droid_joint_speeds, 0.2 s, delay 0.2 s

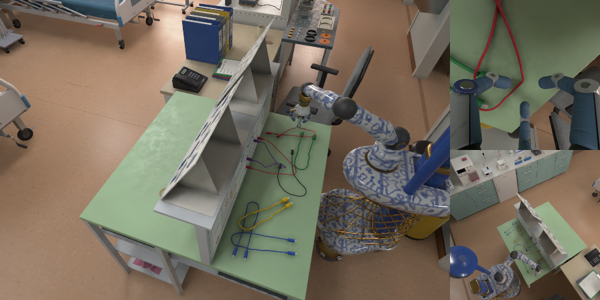R joints 157 -57 113 99 58 66 23, 507 -175 33, 0 0 -100, 7 -100 0, 49, tips 0 -33 134, 28 16 134, -28 16 134. Torso joints 468. Base. Camera 529 1120 1185, 21 -62 -75, -95 -32 0

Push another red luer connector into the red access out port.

[-0.07, 0.15, -0.18, -0.10, -0.17, 0.21, 0.10, 0.65, 0.000, 0.000, 0.000, 0.000, 0.000, 0.000, 0.000, 0.000, 0.000, 0.000, 0.000, 0.000, 0.00]
